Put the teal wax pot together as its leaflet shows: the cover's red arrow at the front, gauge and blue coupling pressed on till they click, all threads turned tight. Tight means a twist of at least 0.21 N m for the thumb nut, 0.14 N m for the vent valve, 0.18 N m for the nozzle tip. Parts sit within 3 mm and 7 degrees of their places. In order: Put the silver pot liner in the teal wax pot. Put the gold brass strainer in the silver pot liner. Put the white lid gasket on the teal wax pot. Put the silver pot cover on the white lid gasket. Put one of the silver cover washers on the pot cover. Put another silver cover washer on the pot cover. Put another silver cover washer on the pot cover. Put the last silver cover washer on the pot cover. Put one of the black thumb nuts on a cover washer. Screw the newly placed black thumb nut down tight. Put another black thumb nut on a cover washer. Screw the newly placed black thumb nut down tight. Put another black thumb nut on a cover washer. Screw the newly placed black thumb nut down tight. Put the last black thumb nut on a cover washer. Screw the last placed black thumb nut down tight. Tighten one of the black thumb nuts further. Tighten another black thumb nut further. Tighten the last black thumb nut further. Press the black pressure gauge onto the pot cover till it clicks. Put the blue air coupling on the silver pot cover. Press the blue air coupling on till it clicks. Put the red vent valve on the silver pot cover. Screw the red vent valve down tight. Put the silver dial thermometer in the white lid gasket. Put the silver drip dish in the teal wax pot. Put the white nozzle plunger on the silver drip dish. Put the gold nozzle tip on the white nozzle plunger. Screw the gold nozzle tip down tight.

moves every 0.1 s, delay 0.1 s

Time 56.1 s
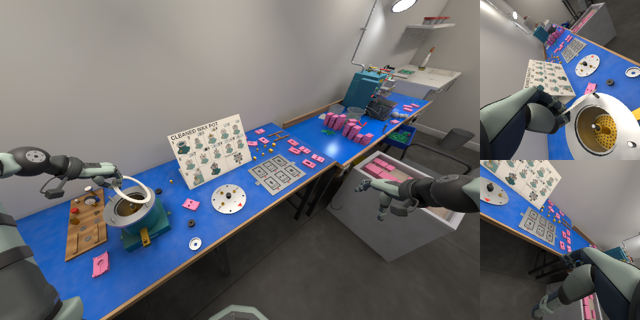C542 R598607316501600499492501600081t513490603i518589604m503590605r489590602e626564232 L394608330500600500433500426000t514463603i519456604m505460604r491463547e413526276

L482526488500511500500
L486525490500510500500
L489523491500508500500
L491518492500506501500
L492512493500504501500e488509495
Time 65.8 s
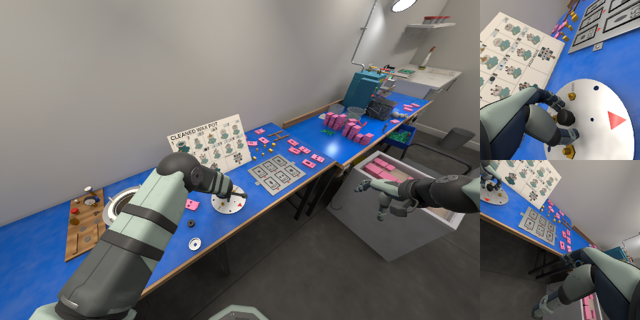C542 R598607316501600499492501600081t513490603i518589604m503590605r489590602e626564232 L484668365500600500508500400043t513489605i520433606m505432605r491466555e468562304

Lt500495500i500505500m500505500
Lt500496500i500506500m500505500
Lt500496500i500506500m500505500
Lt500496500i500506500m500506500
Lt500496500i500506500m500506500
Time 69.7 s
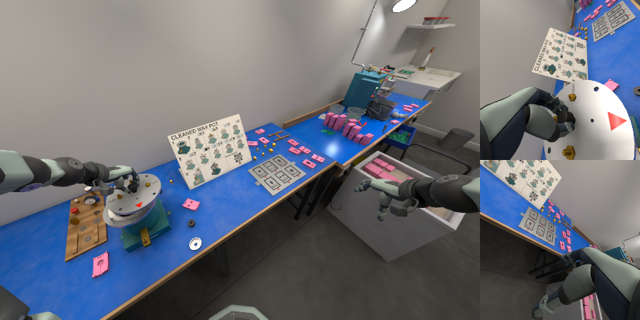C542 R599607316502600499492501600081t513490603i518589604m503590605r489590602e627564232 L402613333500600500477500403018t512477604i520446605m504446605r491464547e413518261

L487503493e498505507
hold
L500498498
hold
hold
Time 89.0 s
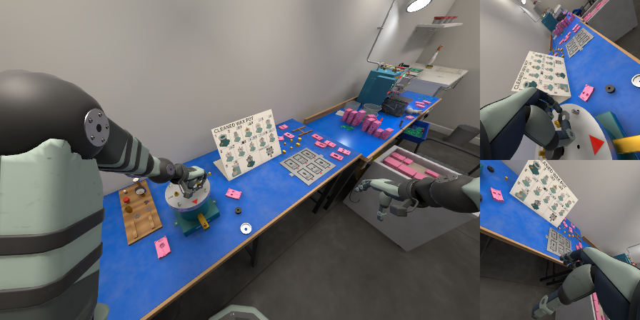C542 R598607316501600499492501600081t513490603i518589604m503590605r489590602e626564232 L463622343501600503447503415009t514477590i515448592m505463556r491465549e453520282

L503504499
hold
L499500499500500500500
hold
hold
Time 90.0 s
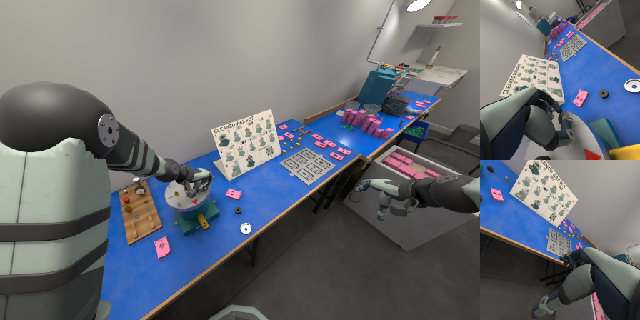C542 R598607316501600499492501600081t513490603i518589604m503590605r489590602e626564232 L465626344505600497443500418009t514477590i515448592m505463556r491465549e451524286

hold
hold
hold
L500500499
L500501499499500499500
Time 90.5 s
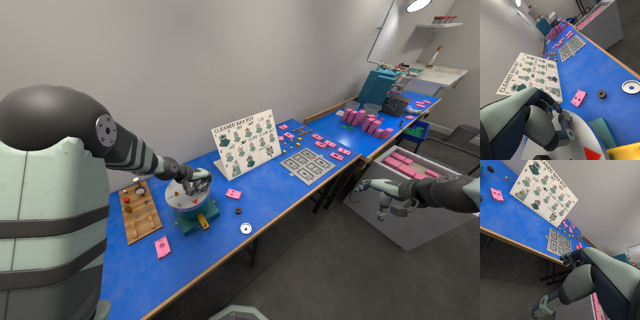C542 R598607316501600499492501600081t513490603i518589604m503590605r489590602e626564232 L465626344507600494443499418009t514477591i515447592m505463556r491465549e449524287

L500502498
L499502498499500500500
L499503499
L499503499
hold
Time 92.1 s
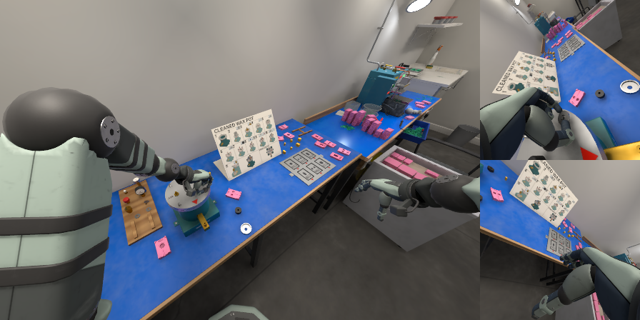C542 R598607316501600499492501600081t513490603i518589604m503590605r489590602e626564232 L465628343507599492443498418009t514477591i515447592m505463556r491465549e449526288

L499505499
L499504499
L499502499
hold
hold
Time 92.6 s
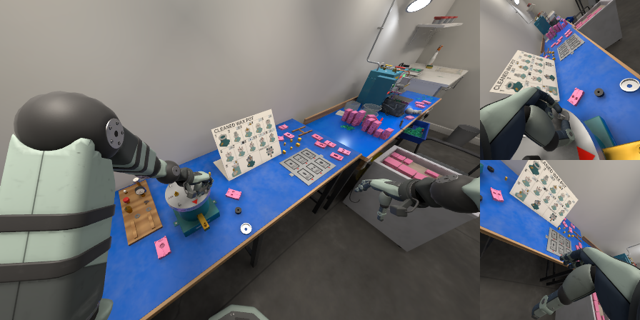C542 R598607316501600499492501600081t513490603i518589604m503590605r489590602e626564232 L465630343507599492443498418009t514477591i515447592m505463556r491465549e449527289

Lt499499499i500502499
Lt500501500i500501500
Li500499500
hold
Lt500502500i500498500
Li500498500
Lt499505500i499494500
Lt500505500i499491500m500500503r500501503
Lt500503500m500500505r500501504
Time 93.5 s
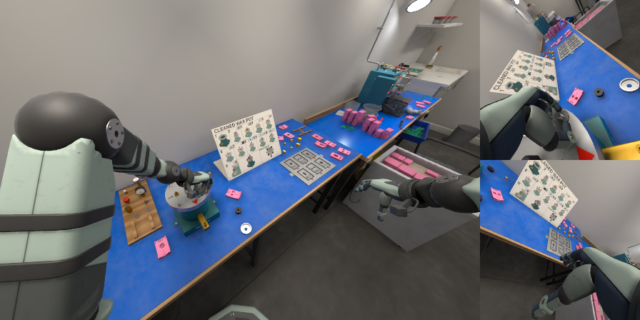C542 R598607316501600499492501600081t513490603i518589604m503590605r489590602e626564232 L465630343507599492443498418015t513481591i514444591m505463556r491465549e449527289

Li499494500m500500505r500501505
hold
Lm500500502r500500502
hold
Lr500500501
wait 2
L499496499i500501500
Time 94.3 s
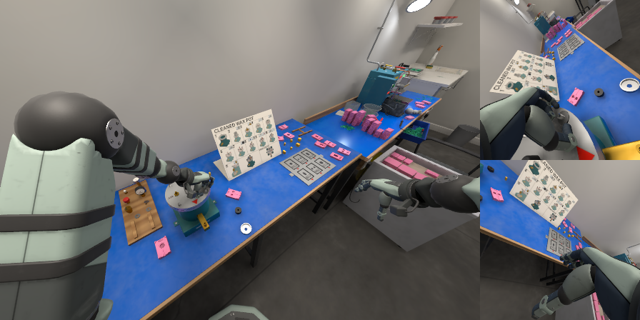C542 R598607316501600499492501600081t513490603i518589604m503590605r489590602e626564232 L465630343507599492443498418020t514483591i513436591m505464562r491466555e449527289

L498491499
L493484499i500502500
L485479498500501500500
L472479497501503500500
L461482497502505500500
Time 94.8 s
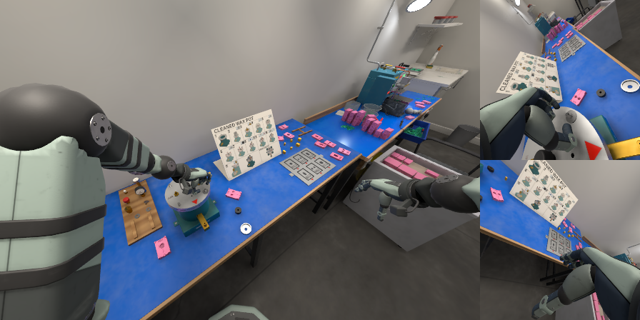C542 R598607316501600499492501600081t513490603i518589604m503590605r489590602e626564232 L462624343507599492443498418020t514483591i514438591m505464562r491466555e447523285

L453487498502506500500
L449493498501506501500
L448501497501506501500
L449508496502506501500
L451513496502506501500
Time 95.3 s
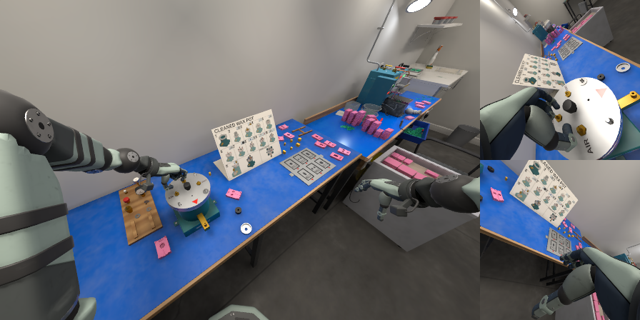C542 R598607316501600499492501600081t513490603i518589604m503590605r489590602e626564232 L437619342506600495434500425019t514483591i514438591m505464562r491466555e431523283

L453517497502505500500
L456523497502505500500
L459529497501504501500
L462534498501504501500
L465536498502504500500
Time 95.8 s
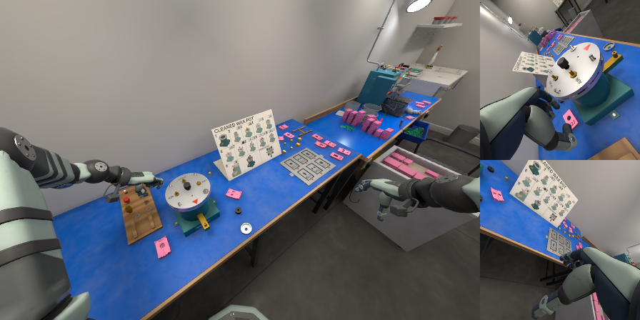C542 R599607316501600499492501600081t513490603i518589604m503590605r489590602e626564232 L412630341504600497427501432019t514483591i514438591m505464562r491466555e413536286

L465537497502504500500
L466537497502504501500
L466537497502503501500
L466536498502503500500
L469535498502503500500
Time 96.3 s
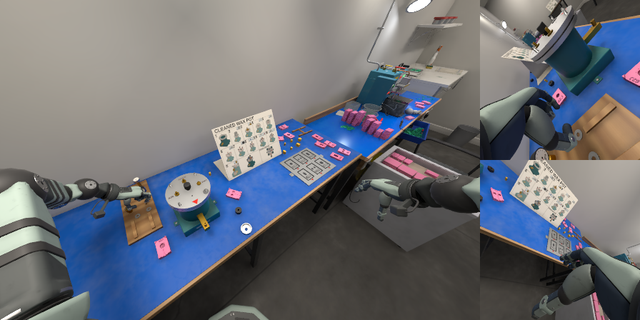C542 R599607316502600499492501600081t513490603i518589604m503590605r489590602e626564232 L393651340503600500421502439019t514483591i514438591m505464562r491466555e398560287

L473532497501502501500
L481523497501501501500
L490514498
L497506499
hold
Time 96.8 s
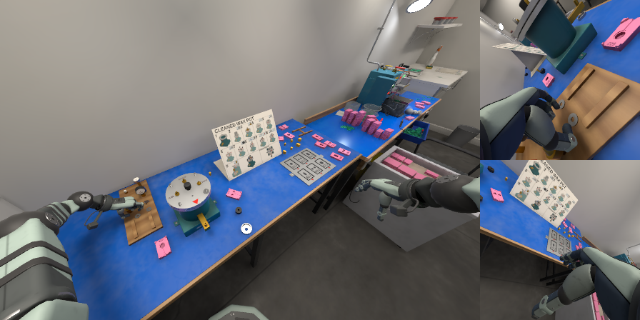C542 R599607316502600499492501600081t513490603i518589604m503590605r489590602e627564232 L382667339503600501418503442019t514483591i514438591m505464562r491466555e391584281

hold
hold
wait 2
L502499499
L503499499
hold
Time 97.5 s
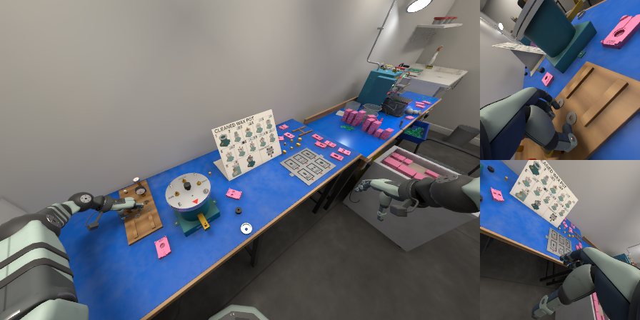C542 R599607316502600499492501600081t513490603i518589604m503590605r489590602e626564232 L382667339503600501418503442019t514483591i514438591m505464562r491466555e390585281

hold
hold
L501502499
L502506500500501500500
L502510500
L501512500
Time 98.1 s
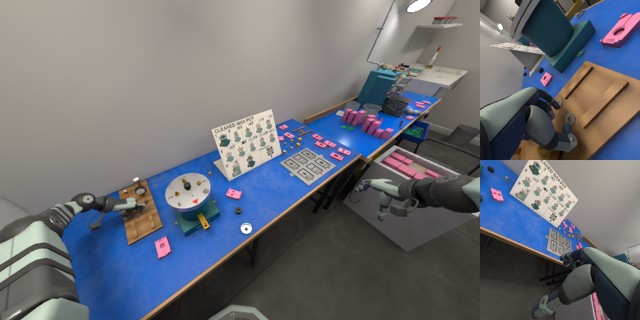C542 R599607316502600499492501600081t513490603i518589604m503590605r489590602e626564232 L382669339503600501418503443019t514483591i514438591m505464562r491466555e391587281

L501510499
L501507498
L500504499
L500502499
hold
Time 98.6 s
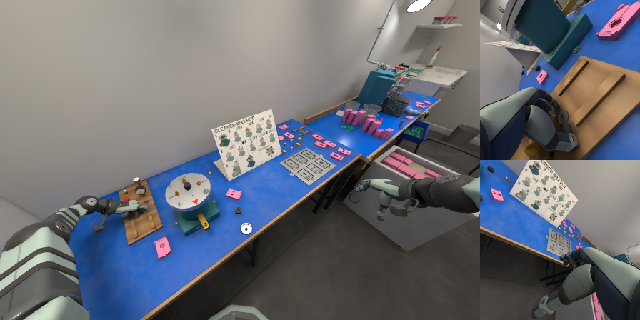C542 R598607316502600499492501600081t513490603i518589604m503590605r489590602e626564232 L382674340503600501418503443019t514483590i514438591m505464562r491466555e391592280

hold
Li500502500
Lt500496500i500505500
hold
Li500505500
Lt500497501i500505501
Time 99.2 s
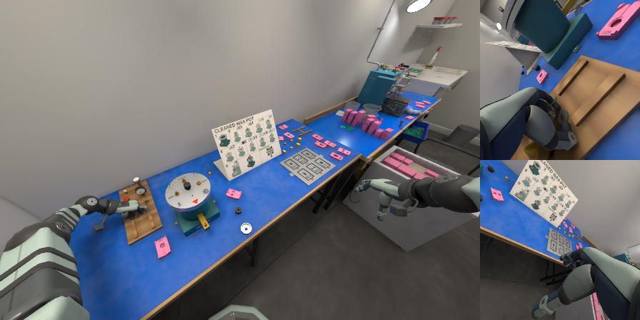C542 R599607316502600499492501600081t513490603i518589604m503590605r489590602e626564233 L382674340503600501418503443015t514480590i514442591m505464562r491466555e391593280

hold
L501501498t501498501i501505501
Lt501497500i501505500
Lt501497500i501505500
Lt500500499i500502499
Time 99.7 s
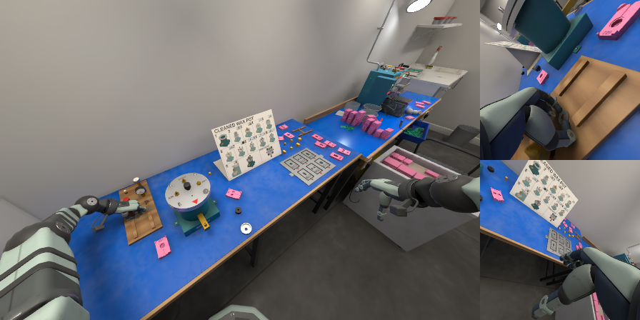C542 R598607316502600499492501600081t513490603i518589604m503590605r489590602e626564232 L382674340503600501418503443010t514478591i515447592m505464562r491466555e391593280

Lt500498499i500503498m500500498r500500498
Lm500500497
Lt500497500i501504499r500500497
Lm500500497
hold
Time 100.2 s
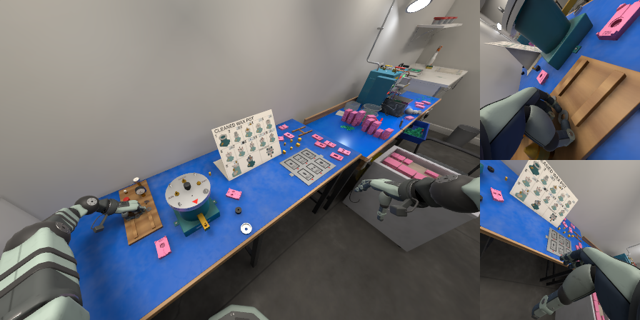C542 R598607316502600499492501600081t513490603i518589604m503590605r489590602e626564233 L382674340503600501418503443009t514477590i515447592m505463559r491466553e391593280

Lt500498499m500500497r500500498
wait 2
Lr500499499
hold
L501500498
L501498498
L501494499
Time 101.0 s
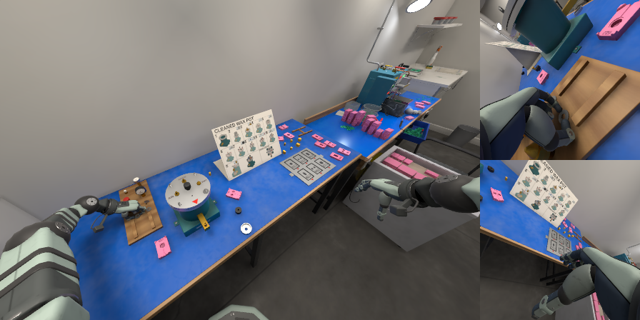C542 R598607316502600499492501600081t513490603i518589604m503590605r489590602e626564232 L382674340503600501418503443009t515477590i515447592m505463556r491465550e391592280

L501490499
L502485499501501500500
L505480500
L512473503500502500500
L520467506499504500500
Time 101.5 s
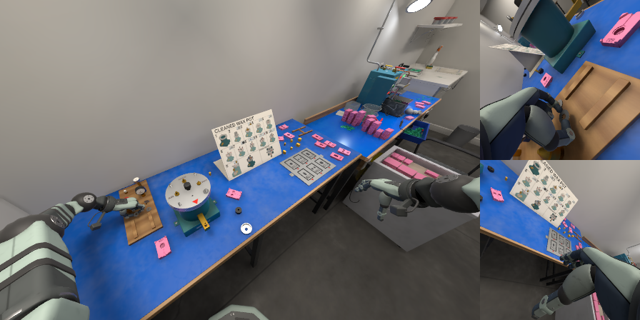C542 R599607316502600499492501600081t513490603i518589604m503590605r489590602e626564232 L383668340503600502417504444009t515477591i515447592m505463556r491465550e391585282

L528463509500506500500
L534461510500508500500
L535461511499508500500
L536461511499508500500
L536462511500508499500
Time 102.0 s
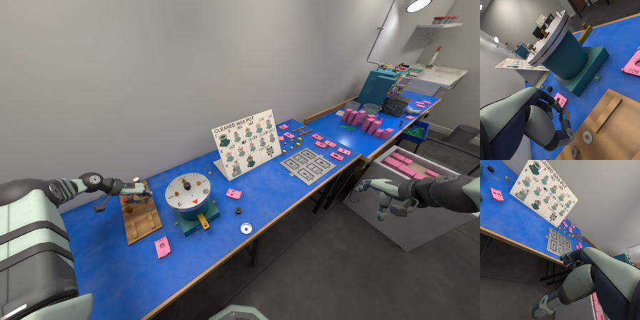C542 R598607316502600499492501600081t513490603i518589604m503590605r489590602e626564232 L398648345503600501412503453009t515477591i515447592m505463556r491465550e399564289

L536462511500508499500
L537464512500508500500
L539468513500508500500
L542474514500509500500
L545480515500510499500
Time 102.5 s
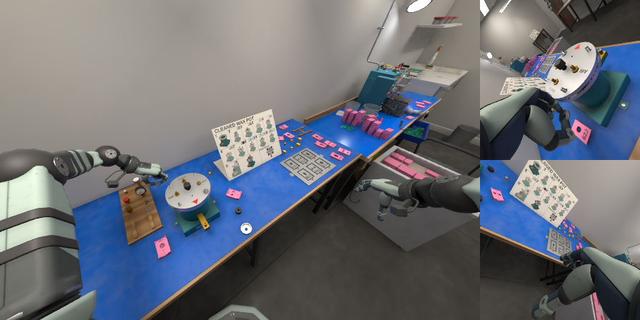C542 R598607316502600499492501600081t513490603i518589604m503590605r489590602e626564232 L418628353503600500406503467009t515477591i515447592m505463556r491465550e410550293

L547487516500510499500
L548493516500510500500
L544499515500509500500
L538503512500508499500
L525505507500505499500
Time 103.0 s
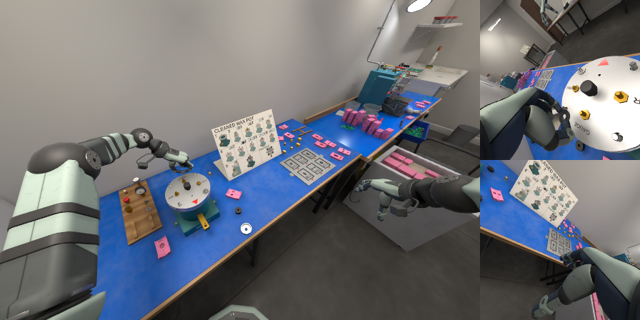C542 R598607316502600499492501600081t513490603i518589604m503590605r489590602e626564232 L443622362503600499401503485009t515477591i515447592m505463556r491465550e421553299

L512505503501503500500
L504503500
Li500505497r500500499
hold
hold
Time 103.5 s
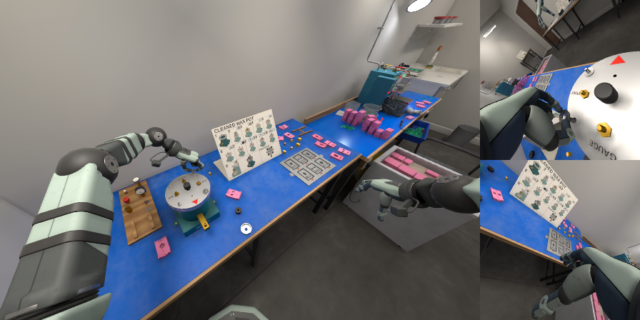C542 R598607316502600499492501600081t513490603i518589604m503590605r489590602e626564232 L451624365503600500400503491009t515477591i515447592m505463556r491465550e424558302

hold
hold
L498500498
hold
hold
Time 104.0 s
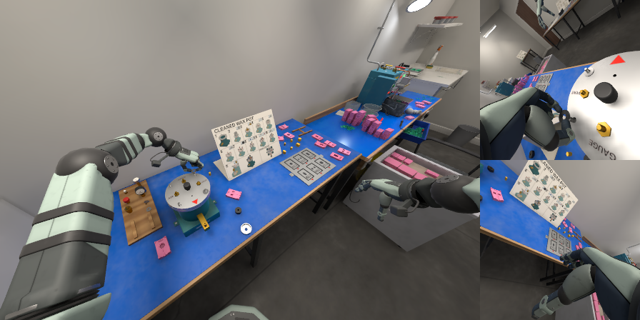C542 R598607316501600499492501600081t513490603i518589604m503590605r489590602e626564232 L450625365503600500400503491009t515477591i515447592m505463556r491465549e424558302

hold
L500502498499500502500
L500504498498500503500
L500505498497500504500
L499504499497500504500
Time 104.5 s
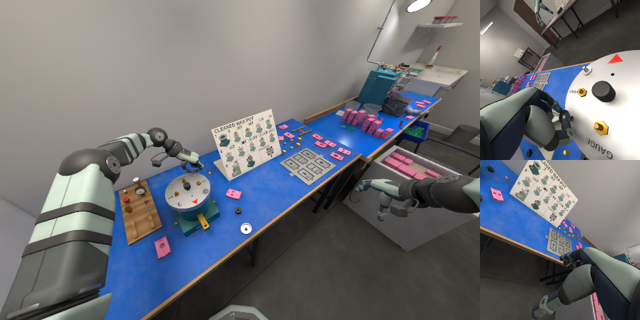C542 R598607316501600499492501600081t513490603i518589604m503590605r489590602e626564232 L450626364500600497400500491009t515477591i515447592m505463556r491465549e425559303

L499502499
hold
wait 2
L500499498
L501499498t498498499i501505498
L501501498
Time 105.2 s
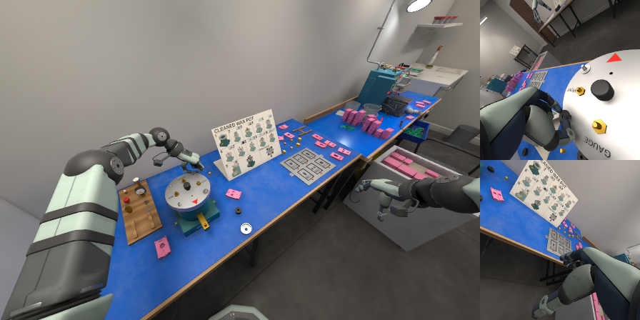C542 R598607316502600499492501600081t513490603i518589604m503590605r489590602e626564232 L450627364497600495400497491009t515477591i515447592m505463556r491465549e426560303

L500503498
L499504498
L499503498i501504498
Lt500499499r500500501
hold
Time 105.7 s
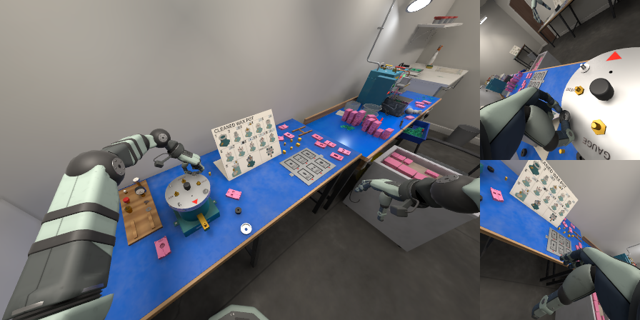C542 R598607316501600499492501600081t513490603i518589604m503590605r489590602e626564232 L450628364497600495400497491009t514477591i515448592m505463556r491465549e426561303

Li500504499m500500501
Lr500500501
hold
L500501498
L500503498
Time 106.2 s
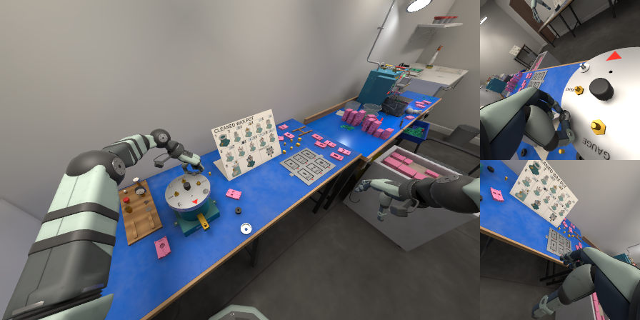C542 R598607316502600499492501600081t513490603i518589604m503590605r489590602e626564232 L450628364497600495400497491009t514477591i515448592m505464557r491465550e426561303

L499504499
L499505499
L499504498
L500502498
hold
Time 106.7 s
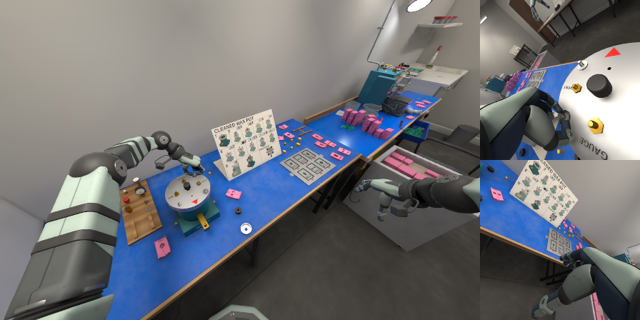C542 R598607316501600499492501600081t513490603i518589604m503590605r489590602e626564232 L450631365497600495400497491009t514477591i515448592m505464557r491465551e426562304

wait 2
Lt500499499i500502499
Lt500500501i500501500
Lt500501500i500499500
hold
Lt500502500i500498500
Lt500502500i500497500
L499500498t499505500i499493500
Lt499507501i498488500m500500503r500501502
Li498488500m500500504r500501503
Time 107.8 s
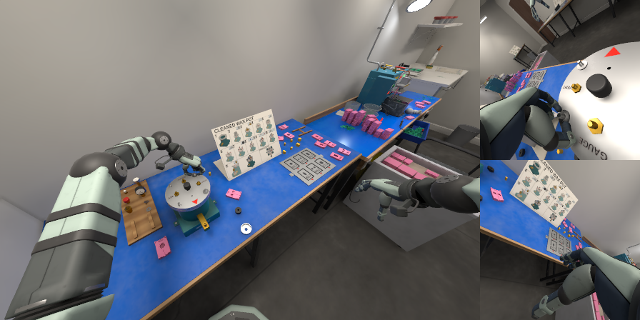C542 R598607316502600499492501600081t513490603i518589604m503590605r489590602e626564232 L450631364497600495400497491015t513481591i515444591m505463557r491465551e426562304

Lt500504500i498490500m500500504r500501504
Lt501502499
Lt501499499i500499500m500500502r500500502
Lt501495499i500503500m500500501
Lt501487497i502512497m500500499r500500499
Lt502480493i504519493m500500497r500500497
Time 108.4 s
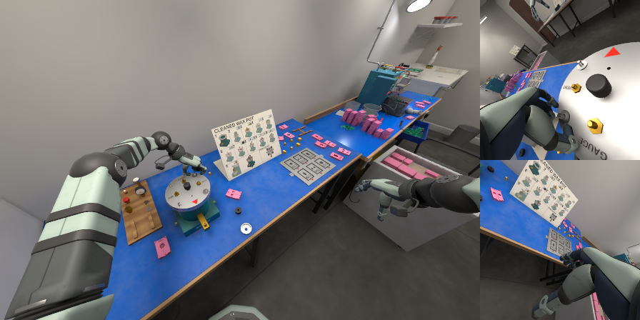C542 R598607316501600499492501600081t513490603i518589604m503590605r489590602e626564232 L450631365497600495400497491023t514484591i513434591m505464562r491466555e426562304

Lt502478491i504520490
Lt500507502i499494503m500500502r500500501
Lt499512503r500500503
Lt500514503i497486507
Lt500507501i498492503
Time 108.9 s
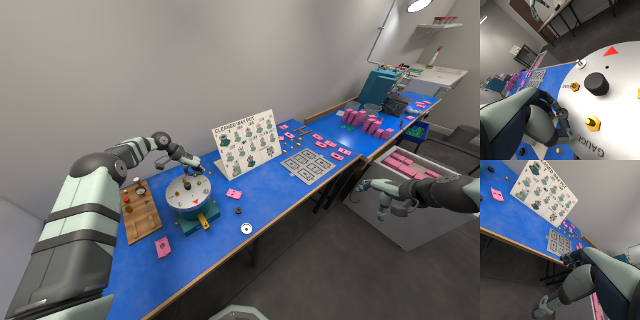C542 R599607316502600499492501600081t513490603i518589604m503590605r489590602e626564232 L450631364497600495400497491011t514478590i515444589m505464562r491466554e426562304

Lt500501500i499497501
Lt500498499
hold
hold
L500497499
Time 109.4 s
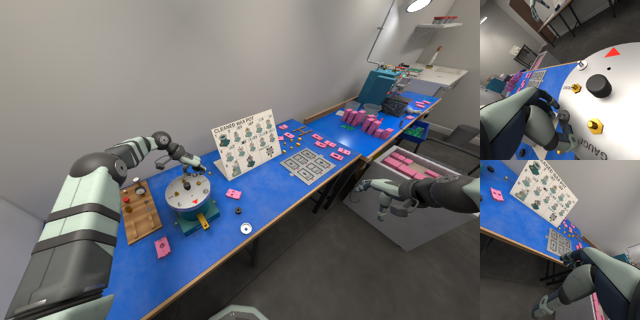C542 R598607316501600499492501600081t513490603i518589604m503590605r489590602e626564232 L450631365497600495400497491020t514484590i514437592m505464563r491466556e426562304

L499492498i499500500
L496484497501498500500i500501500
L491480496501496500500
L481483493500493500500
L471491490500489499500
